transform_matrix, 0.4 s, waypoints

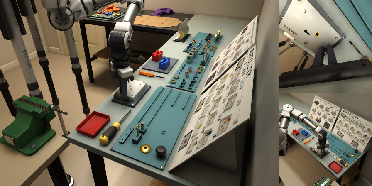R 586 -87 42, 0 0 -100, 83 -56 0, 13. Camera 967 -723 529, -36 75 -56, 91 42 -2
matrix: 0.560 0.828 0.000 0.586 0.828 -0.560 0.004 -0.087 0.003 -0.002 -1.000 0.042; gripper: 0.013

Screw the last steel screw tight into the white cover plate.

matrix: 0.563 0.827 -0.001 0.586 0.826 -0.563 0.003 -0.088 0.002 -0.002 -1.000 0.041; gripper: 0.000
